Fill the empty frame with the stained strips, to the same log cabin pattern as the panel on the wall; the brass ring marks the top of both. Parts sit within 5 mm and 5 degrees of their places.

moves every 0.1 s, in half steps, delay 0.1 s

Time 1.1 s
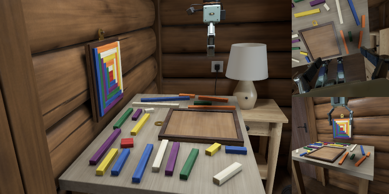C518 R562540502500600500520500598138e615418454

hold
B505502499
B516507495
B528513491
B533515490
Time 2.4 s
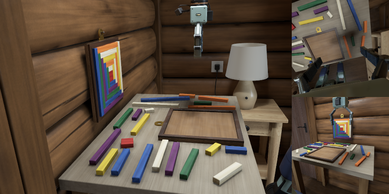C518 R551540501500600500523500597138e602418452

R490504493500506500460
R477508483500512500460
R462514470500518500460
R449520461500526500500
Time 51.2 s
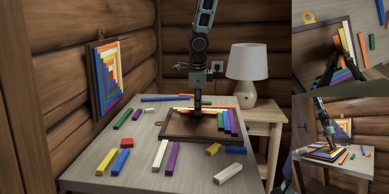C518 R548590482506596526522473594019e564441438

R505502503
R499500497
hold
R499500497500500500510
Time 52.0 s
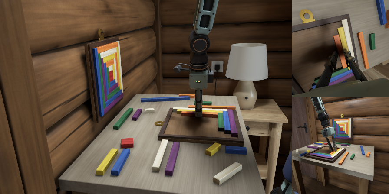C518 R548590482506596526522473594026e564442437

R497488501
R495478502500496500500
R482478504496486498500
R470482509494478494500
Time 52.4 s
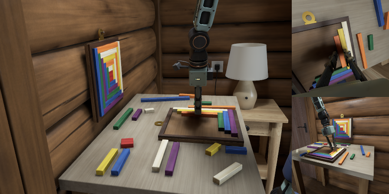C518 R547587482506596526519473594026e565440437

R459490512492472493500
R453496511492468493506
R452498513492466493500
R452498513492466493500
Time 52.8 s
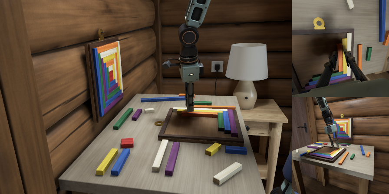C518 R538585485505597522497478597031e568439445

R452500513493466496500
R452500513493464496500
R452500513493466496500
R450500512493466496500
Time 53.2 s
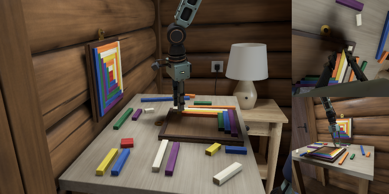C518 R528585488504598518471484594032e569442454

R452500513493466496500e505524546
R452500513492464498500e505526546
R454500514492464498500
R452502513492466498500
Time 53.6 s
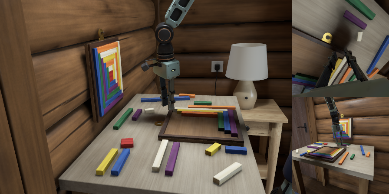C518 R517585491503599513446490584032e570448464

R450502512494466499500
R452500513494466499500
R452500513494464499500
R452502513494464499500
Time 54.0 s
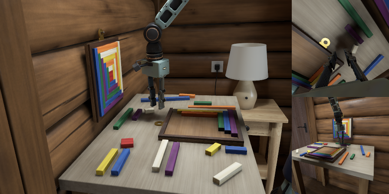C518 R507585493502600509426495567032e569455470

R452502513494464499500
R452502513493466501500
R452502513495466502500
R452504513495466502500
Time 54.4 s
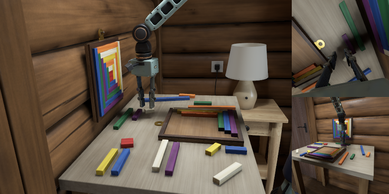C518 R496585496501600504411499546032e567465475

R459504509495468502500
R466506509496474503500
R474508506496482503500
R484508505499488502500
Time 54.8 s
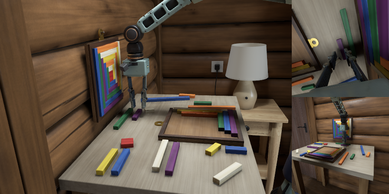C518 R488586498500600500403500525032e564475477

R492506502
R497502501500498500500
R500500500
hold
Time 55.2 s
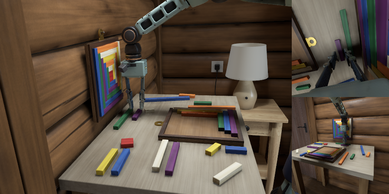C518 R486587499500600500402500521032e563479477

R500500500
R500510500
R500522500
R500526500
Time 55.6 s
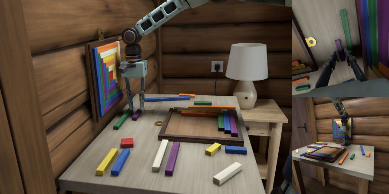C518 R486589498500600500402500521032e563480477

R500524500
R500518500
R500510500
hold
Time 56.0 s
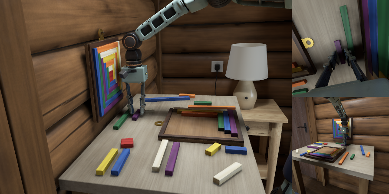C518 R486593499500600500402500521032e562483477

hold
R500500500500500500482
hold
hold
hold
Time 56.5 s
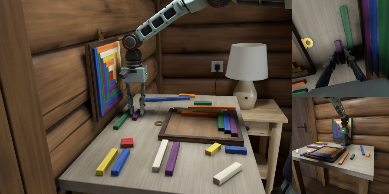C518 R486593499500600500402500521025e562483477

hold
hold
R500498500500500500494
R500486500
R504470497
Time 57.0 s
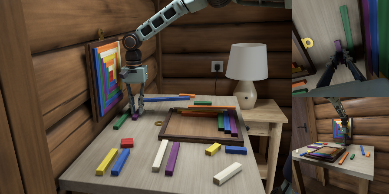C518 R487593499500600500402500521019e562483477

R522456489499500497500
R544452481498500495500
R572466468498500492500
R591482458497500489500
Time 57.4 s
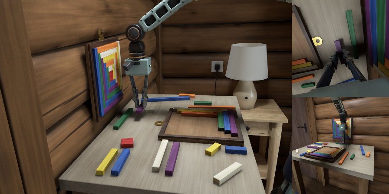C518 R493584496502600500402502521019e565473477

R600494454498502487500
R602498455496502486500e535446503
R603500453496500486500e535454503
R600500454496500486500e530456498
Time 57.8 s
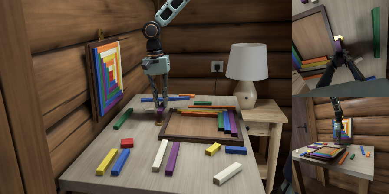C518 R515583486509600498403510522019e573457477

R600500454496502486500
R600500454496500486500
R600502454496500486500
R599500456498500487500
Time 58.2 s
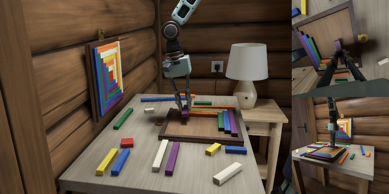C518 R537583475518598496404519522019e579448476

R588502459497502489500
R574504465496502491500
R552508476498500492500
R533508486
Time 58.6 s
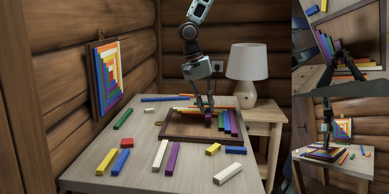C518 R554584467525597494406526522019e583442474

R515506492
hold
hold
hold
R500510500
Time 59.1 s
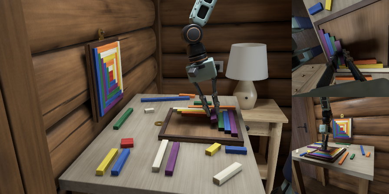C518 R557585466526596494406527522019e583441473

R502522501
R501524503
R503520504
R504512505500500500500
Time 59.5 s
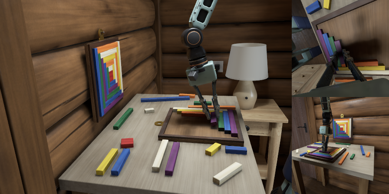C518 R558588466526596494406527522019e581444474

R506508506
R502504505
hold
R497500501
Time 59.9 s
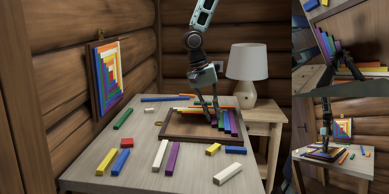C518 R558590467526596493406527522019e581445475

R497500501500500500510
R498500499500500500507
hold
hold
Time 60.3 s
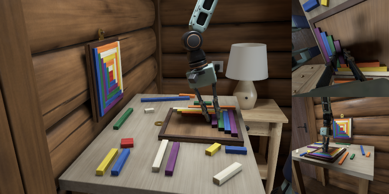C518 R558590467526596493406527522026e580445475

R500498500
R499488497
R499476490502502501500
R497474464504508502500
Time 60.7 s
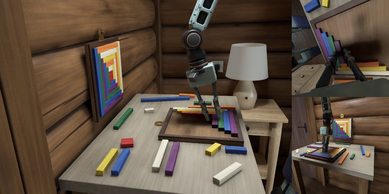C518 R558589467526596494406527522026e581445475

R494482435504516505500
R491490411507522508500
R489496399509524509506
R489498394507524508500
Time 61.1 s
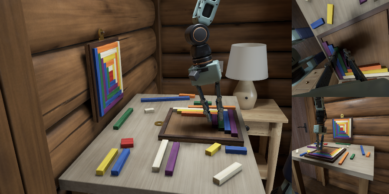C518 R556585452521598495409521535026e580438466

R489500394507524508500
R490500397506526510500
R488500393506526510500
R488500393504526509500
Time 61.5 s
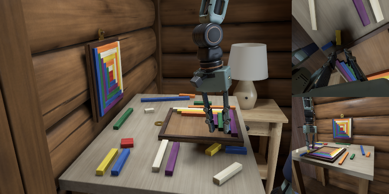C518 R554585429513599497416513553032e573434447

R489500394504526509500
R490500397503524511500
R489502399503524511500
R489504407501522510500
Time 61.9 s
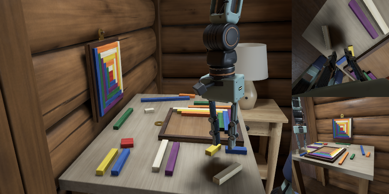C518 R552585406505600499427505568032e571432425

R490506422501518507500
R496510445502514505500
R498510467500508504500
R497506485
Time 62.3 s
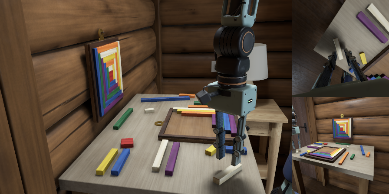C518 R550587391500600500436500577032e572433407

R499502497
R500500500500500500500
hold
hold
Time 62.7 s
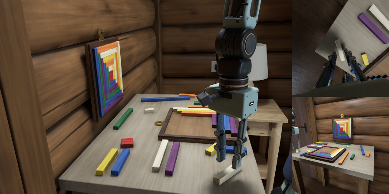C518 R550587389500600500436500577032e572434405

R500512500
R500524500
R500526500
R500522500
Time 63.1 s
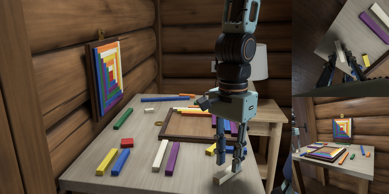C518 R550591389500600500436500577032e571436404

R500516500
R498510499
R500504500
hold
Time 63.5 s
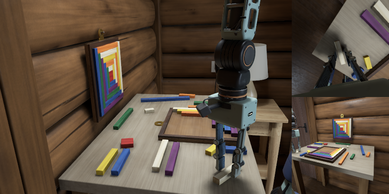C518 R550594389500600500436500577032e568439402

hold
R500500500500500500482
hold
hold
hold
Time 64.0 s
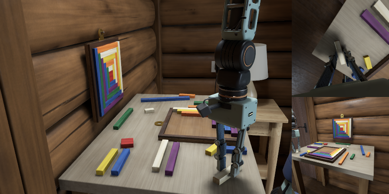C518 R550594389499600500436500577021e568439402

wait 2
R500498500500500500494
R500486500
R500470504500502500500
R499458522503508499500
